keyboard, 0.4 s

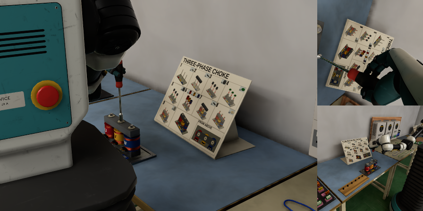R -136 388 1330, 77 55 -31, 25 18 95, 23, tips 14 25 124, 23 64 125, 5 60 125, -10 43 56, -22 42 51. Base. Camera 663, 0 35 94, 100 1 0

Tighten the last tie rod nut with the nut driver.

> d1 f1 e10 j1 x15
